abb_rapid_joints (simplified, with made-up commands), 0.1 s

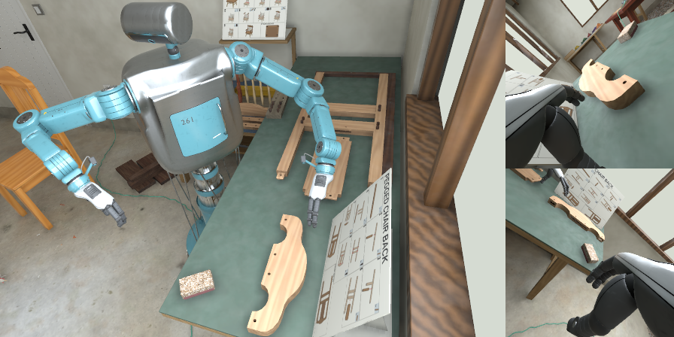R joints 108 121 -112 136 84 -51 -11, 291 -401 167, 0 0 -100, 91 42 0, 64, tips 15 7 124, 21 86 125, 5 86 125. L joints 55 42 -66 76 91 -34 -37, 575 187 37, 14 -17 -97, -63 75 -22, 96, tips 15 27 114, 21 -120 115, 4 -122 116. Torso joints 341. Base. Camera 1147 -283 896, -69 32 -65, 51 85 -13
T_ROB_R: MoveAbsJ [108.3,120.9,-111.6,136.2,84.3,-50.9,-10.5], v10, fine, tool0;
T_ROB_R: g_MoveTo 64.4;
T_ROB_R: Set_thumb [15.3,6.8,123.8];
T_ROB_R: Set_index [21.1,86.3,125.1];
T_ROB_R: Set_middle [4.6,86.0,124.8];
T_ROB_L: MoveAbsJ [55.2,41.9,-65.6,75.8,90.9,-33.6,-36.9], v10, fine, tool0;
T_ROB_L: g_MoveTo 96.0;
T_ROB_L: Set_thumb [14.6,27.1,114.0];
T_ROB_L: Set_index [20.9,-120.4,114.8];
T_ROB_L: Set_middle [4.3,-121.8,115.9];
Set_torso [341.2];
Set_base [0.0,0.0,0.0];

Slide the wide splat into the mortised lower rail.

T_ROB_R: Set_thumb [14.7,6.7,123.6];
T_ROB_R: Set_index [21.1,86.6,125.0];
T_ROB_R: Set_middle [4.7,86.6,124.8];
T_ROB_L: MoveAbsJ [53.5,41.6,-65.1,74.7,91.8,-32.6,-39.3], v100, fine, tool0;
T_ROB_L: Set_thumb [15.5,27.4,113.7];
T_ROB_L: Set_index [20.8,-120.5,114.7];
T_ROB_L: Set_middle [4.4,-121.1,115.2];
Set_base [-0.1,0.1,0.0];
